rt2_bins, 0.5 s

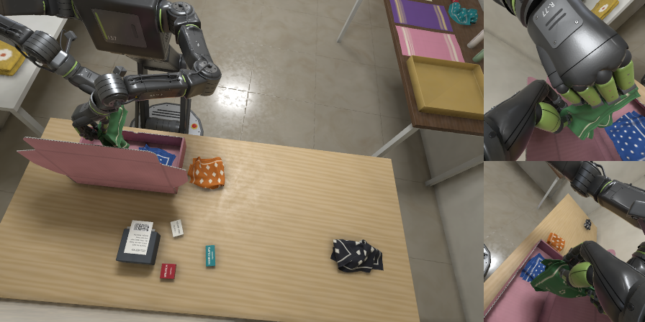R 423 46 337, 13 -1 -99, 0 100 -1, 0, tips 17 49 122, 20 66 125, 4 57 127, -12 56 121, -27 58 109. L 525 47 335, 12 1 -99, -1 100 0, 0, tips 14 -33 124, 18 -48 125, 3 -48 126, -13 -47 122, -28 -49 109. Base. Camera 925 460 1082, -43 5 -90, -9 99 10

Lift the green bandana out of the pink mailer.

0 125 136 147 130 127 128 255 128 128 128 128 128 128 128 128 128 128 128 128 128 128 128 126 135 147 128 128 128 255 128 128 128 128 128 128 128 128 128 128 128 128 128 128 128 128 128 128
